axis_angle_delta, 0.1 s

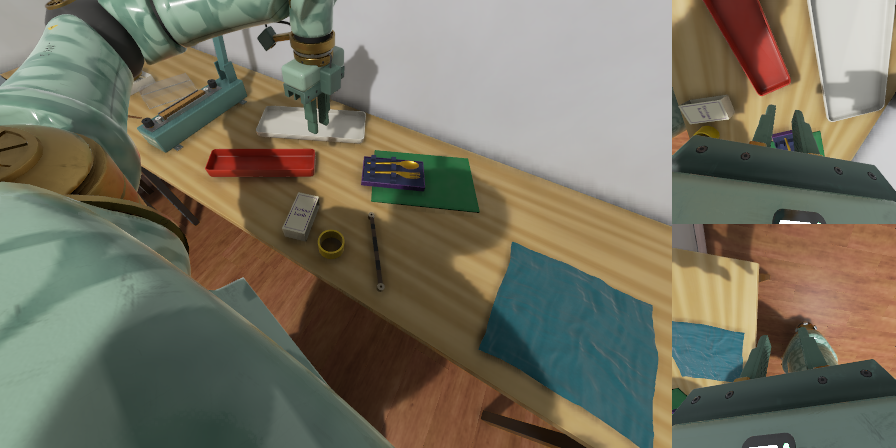R 402 -416 175, -1 0 -100, -81 -58 0, 40. L 526 385 113, -1 0 -100, 99 16 -1, 24. Base. Camera 254 49 422, 36 37 -86, 72 -69 0

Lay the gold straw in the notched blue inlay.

right position: 0.0 0.0 0.0; rotation: -0.99 -0.10 0.09 0.1
left position: -2.1 4.1 1.4; rotation: -0.01 0.10 -1.00 8.3
base: 0.0 0.0 0.0
